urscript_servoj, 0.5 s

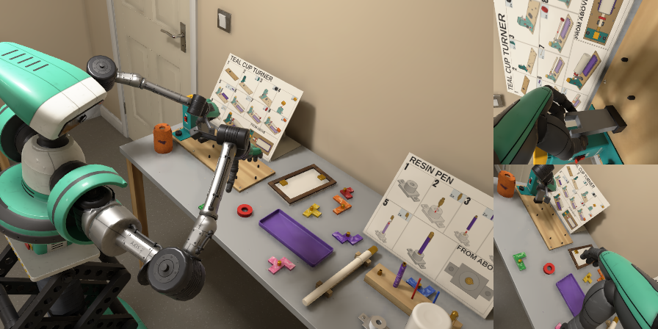R joints 98 87 -56 117 105 -82 2, 423 -310 287, 1 0 -100, 85 53 0, 96, tips 15 -28 114, 21 120 115, 4 121 116, -13 122 112, -29 117 93. L joints 116 18 -124 72 60 -72 50, 681 197 102, 3 62 -79, -100 2 -2, 22, tips 14 -23 124, 14 -74 125, 6 -45 63, -10 -43 56, -22 -42 51. Torso joints 222. Base. Camera -227 -1032 1068, 54 58 -61, 76 -65 6
servoj([1.7160, 1.5259, -0.9856, 2.0431, 1.8344, -1.4317, 0.0300]) # right
rq_move(0) # right
set_thumb([0.015, -0.028, 0.114]) # right
set_index([0.021, 0.120, 0.115]) # right
set_middle([0.004, 0.121, 0.116]) # right
set_ring([-0.013, 0.122, 0.112]) # right
set_little([-0.029, 0.117, 0.093]) # right
servoj([2.0184, 0.3170, -2.1631, 1.2593, 1.0521, -1.2483, 0.8776]) # left
rq_move(197) # left
set_thumb([0.014, -0.023, 0.124]) # left
set_index([0.014, -0.074, 0.125]) # left
set_middle([0.006, -0.045, 0.063]) # left
set_ring([-0.010, -0.043, 0.056]) # left
set_little([-0.022, -0.042, 0.051]) # left
set_torso([0.222])
set_base([0.000, 0.000, 0.0000])

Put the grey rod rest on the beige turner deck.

servoj([1.5632, 1.4560, -1.0922, 1.9097, 1.5831, -1.2374, 0.1193]) # right
set_thumb([0.015, -0.024, 0.116]) # right
set_index([0.021, 0.116, 0.118]) # right
set_middle([0.004, 0.115, 0.120]) # right
set_ring([-0.013, 0.116, 0.117]) # right
set_little([-0.028, 0.113, 0.096]) # right
servoj([2.0921, 0.3417, -2.1035, 1.3330, 1.1036, -1.3179, 0.8303]) # left
rq_move(151) # left
set_thumb([0.015, -0.010, 0.124]) # left
set_index([0.015, -0.087, 0.125]) # left
set_middle([0.006, -0.045, 0.069]) # left
set_ring([-0.010, -0.041, 0.062]) # left
set_little([-0.021, -0.040, 0.056]) # left
set_base([0.000, 0.000, -0.0001])
